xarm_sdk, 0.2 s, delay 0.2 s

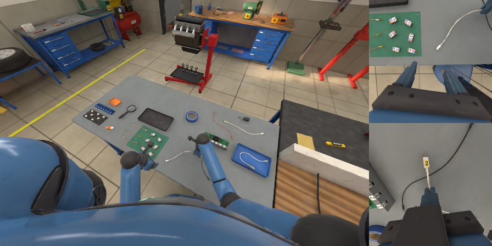R 445 -31 41, 3 2 -100, -93 36 -2, 3. L 307 241 165, 32 -7 -94, -49 -87 -10, 67. Base. Camera 102 12 873, 58 10 -81, 16 -99 0
right.set_servo_cartesian([444.9, -31.0, 41.3, -178.7, 1.7, -110.9])
right.set_gripper_position(24)
left.set_servo_cartesian([307.1, 241.1, 165.3, -173.8, -18.3, -31.2])
left.set_gripper_position(605)
base.move(0.0, 0.0, 0.0)

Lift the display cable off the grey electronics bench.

right.set_servo_cartesian([438.6, -2.0, 109.2, -174.2, 7.6, -110.0])
right.set_gripper_position(4)
left.set_servo_cartesian([351.3, 203.9, 196.6, -168.8, -26.5, -56.2])
left.set_gripper_position(363)
